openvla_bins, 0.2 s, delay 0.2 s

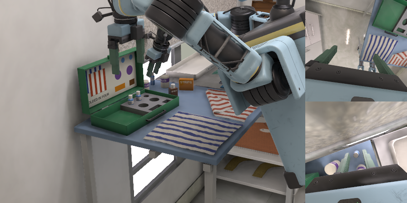R 0 -125 1975, -25 79 56, 61 -32 73, 38. L -68 -106 1305, 4 93 37, 54 -33 78, 110. Base. Camera 668, -4 -93 -37

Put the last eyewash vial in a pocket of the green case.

128 131 129 128 128 128 89 128 128 128 128 128 128 255 128 128 128
